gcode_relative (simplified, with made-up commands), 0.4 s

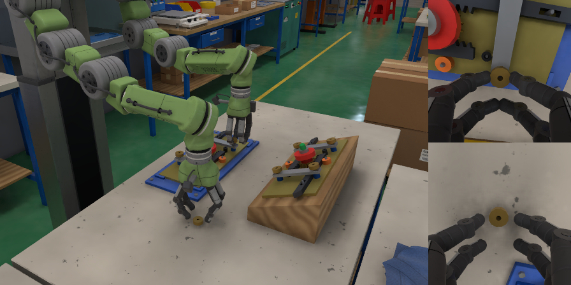R 651 -261 25, 0 1 -100, -96 -28 0, 35, tips 19 -25 147, 18 25 147, -18 26 147, -18 -25 147. L 589 77 61, 0 1 -100, -13 99 1, 19, tips 19 17 146, 18 -17 146, -18 -6 142, -18 6 142. Base. Camera 1057 -898 598, -44 77 -45, 87 50 0

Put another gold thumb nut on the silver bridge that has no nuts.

T1 G91 G1 X0.5 Y-0.1 Z-9.0 A0.0 B0.0 C0.0 S34.8
T2 G91 G1 X0.4 Y-0.2 Z-1.8 A0.0 B0.0 C0.0 S23.0
T2 M100 (thumb) -0.1 12.1 3.3
T2 M100 (index) 0.0 -17.0 5.2
T2 M100 (middle) 0.0 -6.8 2.0
T2 M100 (ring) 0.0 6.8 2.0
